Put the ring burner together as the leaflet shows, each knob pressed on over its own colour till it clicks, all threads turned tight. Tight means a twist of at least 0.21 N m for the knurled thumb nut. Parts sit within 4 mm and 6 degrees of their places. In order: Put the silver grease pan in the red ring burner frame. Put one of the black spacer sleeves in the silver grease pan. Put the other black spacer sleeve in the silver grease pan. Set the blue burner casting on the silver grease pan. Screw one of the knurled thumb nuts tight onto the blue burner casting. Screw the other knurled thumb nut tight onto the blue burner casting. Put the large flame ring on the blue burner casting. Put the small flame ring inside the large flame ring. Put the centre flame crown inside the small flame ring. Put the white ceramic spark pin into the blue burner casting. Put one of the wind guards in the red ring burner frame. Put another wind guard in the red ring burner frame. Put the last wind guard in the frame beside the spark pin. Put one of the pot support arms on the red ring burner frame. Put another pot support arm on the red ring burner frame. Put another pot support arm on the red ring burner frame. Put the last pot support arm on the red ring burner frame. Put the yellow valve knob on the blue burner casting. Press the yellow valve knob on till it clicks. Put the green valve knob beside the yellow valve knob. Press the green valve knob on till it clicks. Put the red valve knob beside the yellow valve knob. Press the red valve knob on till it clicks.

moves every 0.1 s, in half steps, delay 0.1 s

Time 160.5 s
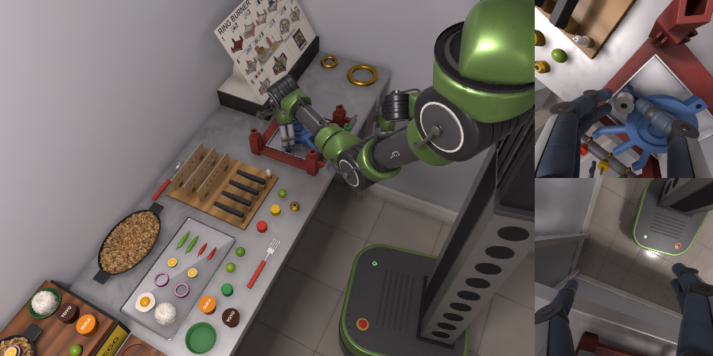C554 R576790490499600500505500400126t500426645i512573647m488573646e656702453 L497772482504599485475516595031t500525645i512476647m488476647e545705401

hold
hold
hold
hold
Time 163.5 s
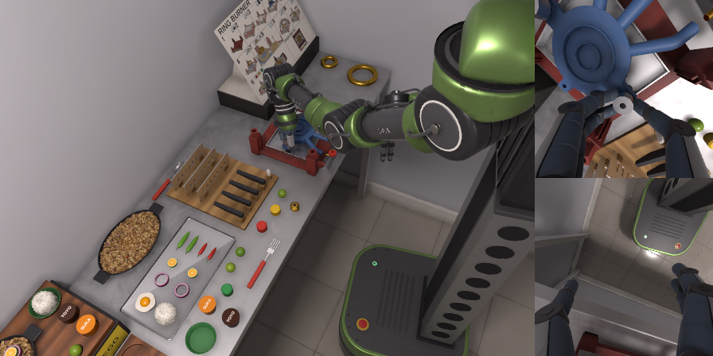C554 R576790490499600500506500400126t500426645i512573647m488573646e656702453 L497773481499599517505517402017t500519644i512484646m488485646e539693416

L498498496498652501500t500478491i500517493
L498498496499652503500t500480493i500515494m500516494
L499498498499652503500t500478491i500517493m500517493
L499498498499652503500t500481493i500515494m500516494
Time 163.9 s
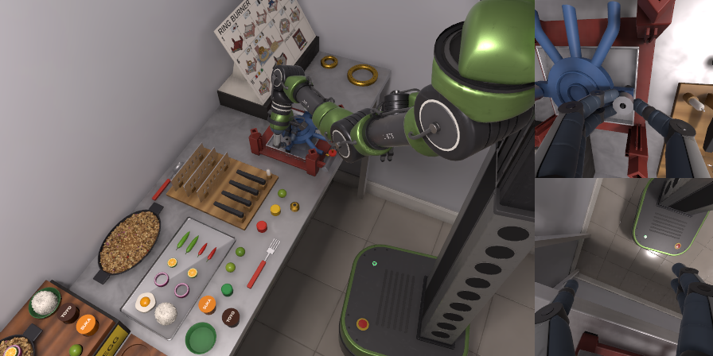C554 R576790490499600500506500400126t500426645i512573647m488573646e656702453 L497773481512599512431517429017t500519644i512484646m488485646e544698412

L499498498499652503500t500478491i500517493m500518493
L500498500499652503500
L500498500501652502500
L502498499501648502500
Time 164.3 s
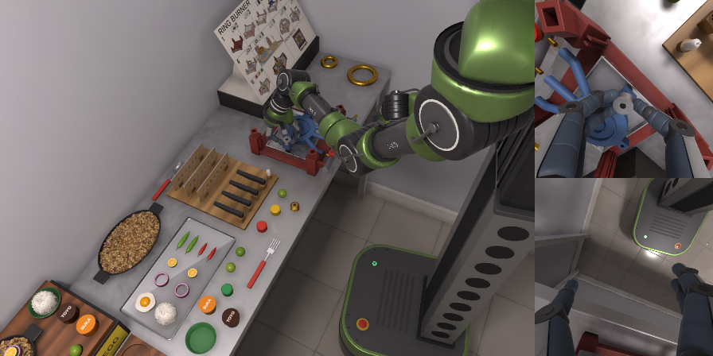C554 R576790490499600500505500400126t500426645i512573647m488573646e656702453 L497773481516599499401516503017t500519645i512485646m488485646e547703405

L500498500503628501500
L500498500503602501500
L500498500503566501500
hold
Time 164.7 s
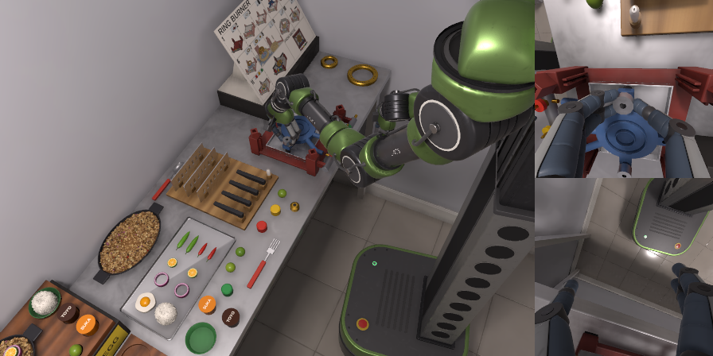C554 R576790490499600500505500400126t500426645i512573647m488573646e656702453 L497773482512599489422516560017t500519644i512485646m488485646e547705402

hold
L501498497
hold
hold
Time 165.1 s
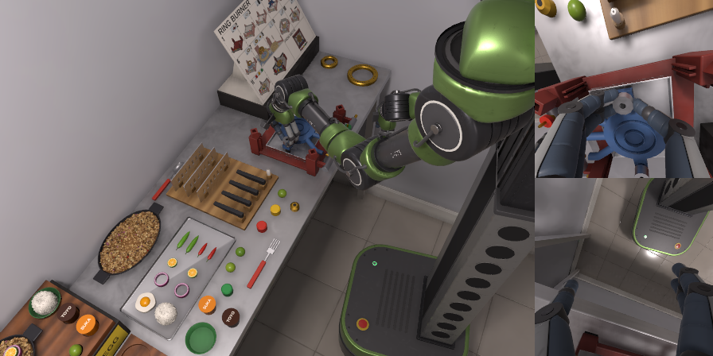C554 R577790490499600500505500400126t500426645i512573647m488573646e656702453 L497773482510599488432515572017t500519644i512484646m488485646e547706401

Lt500484494i500513495m500514495
L501496497501496497500t500495498i500505498m500505498
L500494496501472497500t500501500i500499500m500499500
L500492496501442497500t500502500i500498500m500498500
L500492496500406500500t500503500i500497500m500497500
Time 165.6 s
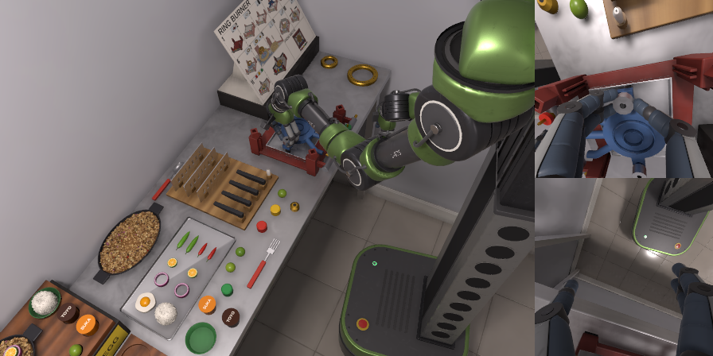C554 R576790490499600500505500400126t500426645i512573647m488573646e656702453 L497772481511599490427515567021t500521645i512483647m488483647e547706401

L502494495500378500500t500503500i500496500m500497500
L502496495500360500500t500505500i500494500m500493499
L500498494501352502500t500502501m500494500
L500498496499348503500m500496500
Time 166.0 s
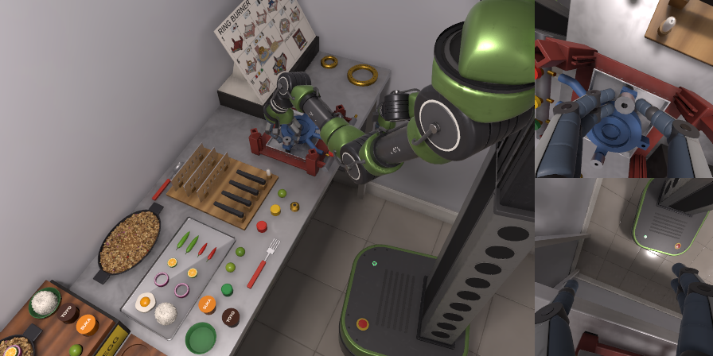C554 R576790490499600500506501400126t500426645i512573647m488573646e656702453 L497772481517599500401517500031t500526645i512478647m488477646e547703406

L500498496499348503500
L500498496499348503500
L502498495498348501500
L502498495498348501500
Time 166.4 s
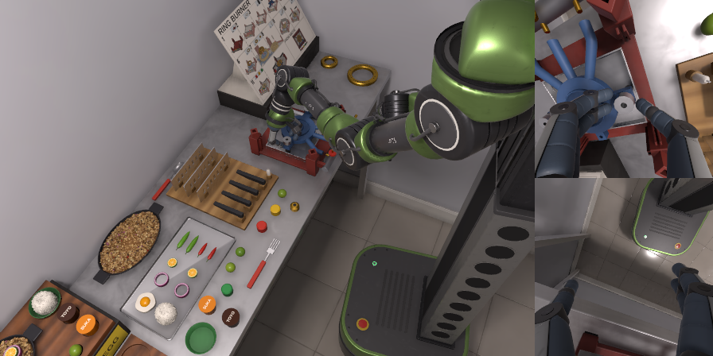C554 R576790490499600500505500400126t500426645i512573647m488573646e656702453 L498772481512599511426516434032t500525646i512476647m488476647e544699411

L504496494498350501500
L505496496498350501500
L505496496499350498500
L503498497499348498500
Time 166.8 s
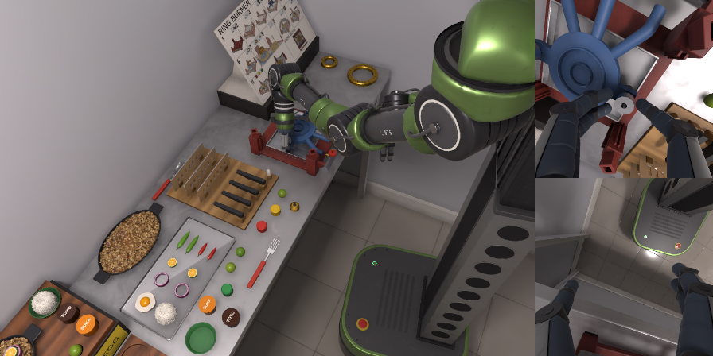C554 R576790490499600500505500400126t500426645i512573647m488573646e656702453 L498772481498599516509516402032t500525646i512476647m488476647e539692417

L503498497499348498500
L504498498499348498500
L504498498499348498500
L504498498499348498500
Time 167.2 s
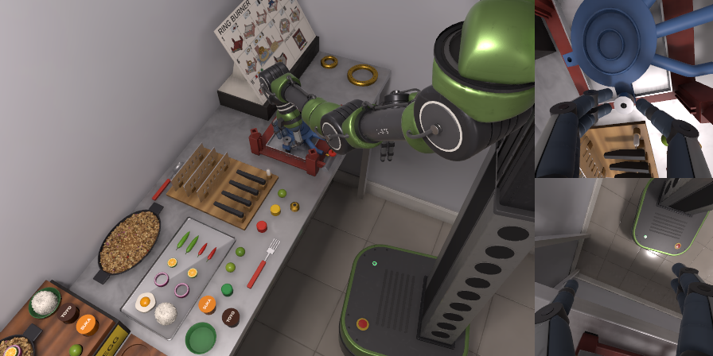C554 R576790490499600500506500400126t500426645i512573647m488573646e656702453 L498772482487599510578517440032t500525646i512476647m488476647e536692416

L504498498499348498500
L502498499501348497500
L503498501501348497500
L502498499501348497500
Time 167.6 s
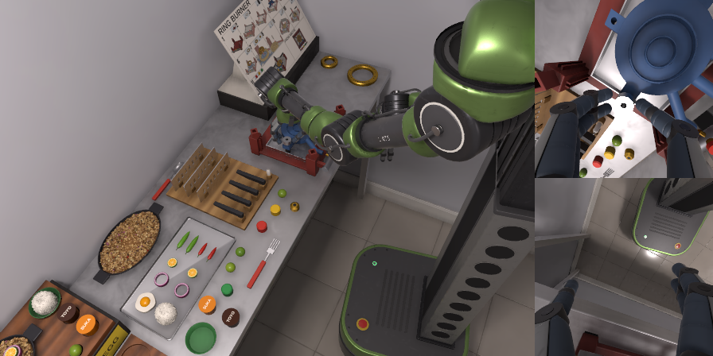C554 R576790490499600500506500400126t500426645i512573647m488573646e656702453 L498772482483599497597517518032t500525646i512476647m488476647e537697410

L502498499503348497500
L500498500504348498500
L500498500504350498500
L500500500502350499500
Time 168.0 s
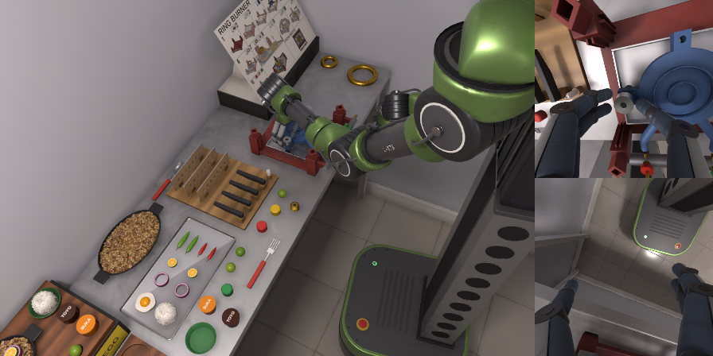C554 R576790490499600500506500400126t500426645i512573647m488573646e656702453 L497772482491599486552516584032t500525646i512476647m488476647e541702404

L500502500502354499500
L500502500503372501500
L502502499504398500500
L502502499504434500500
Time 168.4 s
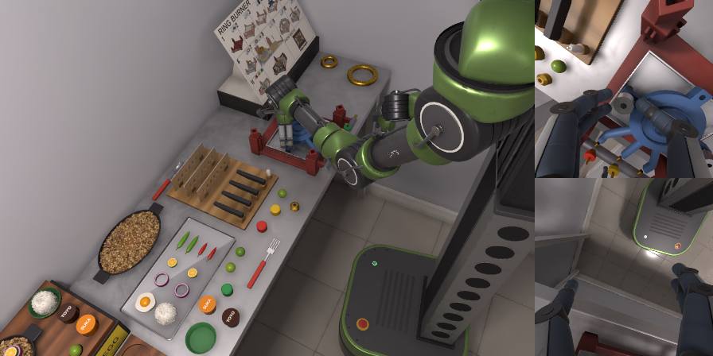C554 R576790490499600500505500400126t500426645i512573647m488573646e656702453 L497772482502599484484516597032t500525646i512476647m488476647e545705401

L502500499
hold
hold
hold
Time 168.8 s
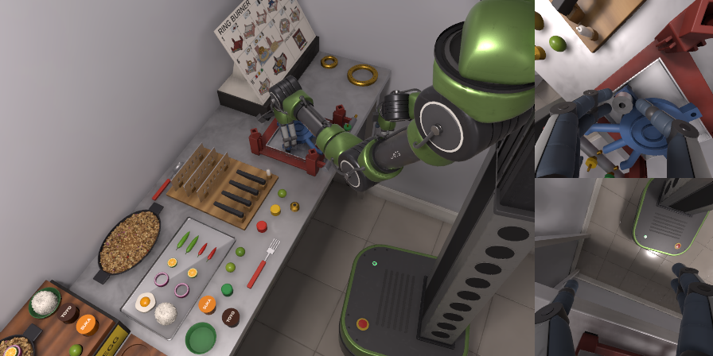C554 R576790490499600500505500400126t500426645i512573647m488573646e656702453 L497773482505599486469515594032t500525646i512476647m488476647e546706400

hold
Lt500495500i500504500m500504500
Lt500494500i500505500m500505500
Lt500494500i500505500m500505500
Lt500494500i500505500m500505500
Lt500499500i500505500m500505500
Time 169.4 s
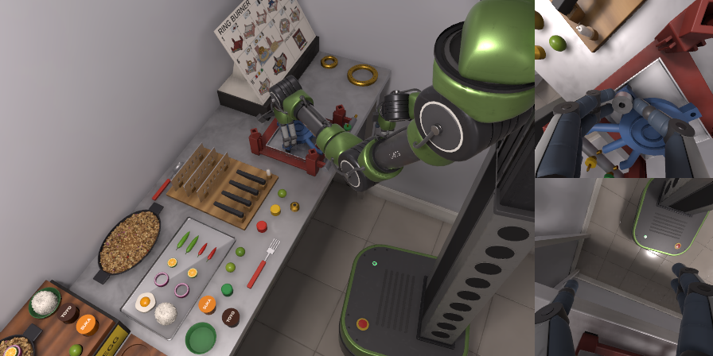C554 R576790490499600500505500400126t500426645i512573647m488573646e656702453 L497773482505599486469515594023t500520646i512480647m488480647e546706401

L501500497500504500500i500505500m500501500
L503500497500528500500t500490496i500506498m500506498
L503500497500556500500t500481492i500512495m500513495
L505500496498592501500t500474488i500517493m500518493
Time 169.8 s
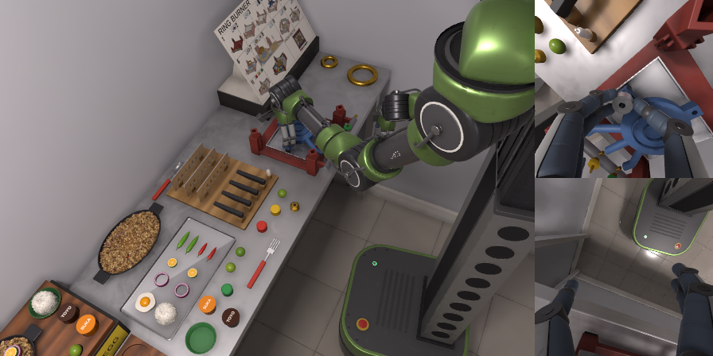C554 R576790490499600500505501400126t500426645i512573647m488573646e656702453 L497773482504599486476515596019t500519646i512483647m488482647e546706401

L505498496500620500500i500516493
L507498495500640500500t500476489m500517493
L506498493502650499500i500516493
L506498493502652499500t500477489
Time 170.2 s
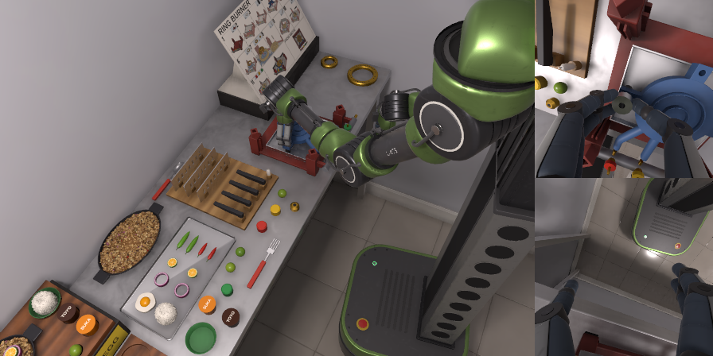C554 R576790491499600500505500400126t500426645i512573647m488573646e656702453 L498773482492599486547516587017t500518645i512484646m488483646e542703403

L503498492501652497500
L503498492499652498500
L501498493499652498500
L501498491499654498500
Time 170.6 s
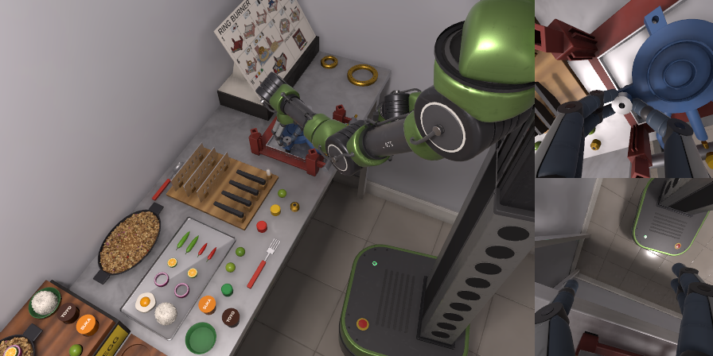C554 R577790490499600500505501400126t500426645i512573647m488573646e656702453 L498773482484599495593516534017t500517645i512484646m488483646e539699407

L499498492499654498500
L499498492499652498500
L497496493497652499500
L495496493498652501500
